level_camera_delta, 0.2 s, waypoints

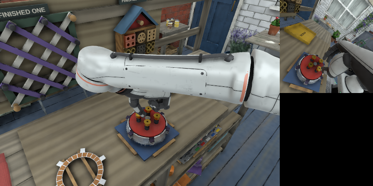R 43 427 439, 13 99 9, 81 -16 56, 30, tips 21 41 176, 34 92 178, 9 92 178, -14 57 94, -30 56 85. Base. Camera 614, 2 63 78, 100 -3 0

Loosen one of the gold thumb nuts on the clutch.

R500516498500499500501t500500500i500500500m500500500r500500500l501500500 B500500500
